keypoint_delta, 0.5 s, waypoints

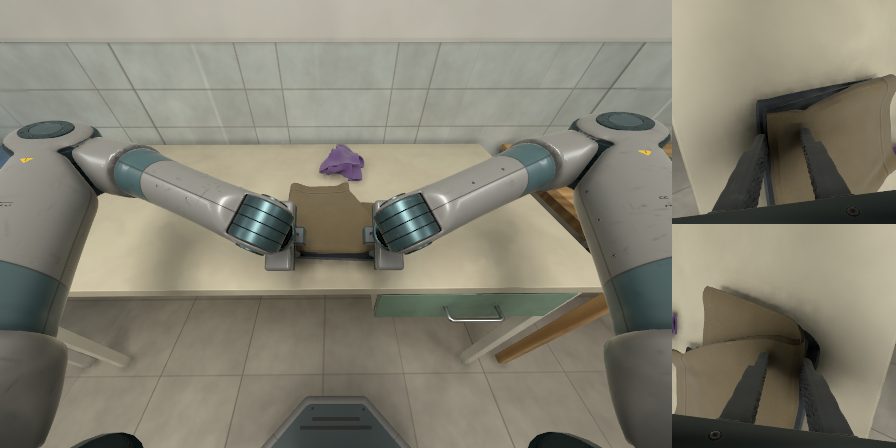R 97 438 366, 0 83 56, 1 56 -83, 38. L -104 439 365, 0 83 56, 0 -56 83, 40. Base. Head 0 45. Camera 1311, 0 71 71, 100 0 0

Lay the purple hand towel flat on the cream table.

R502459515500499521501531427 L498460515501500519499529428 B500500500
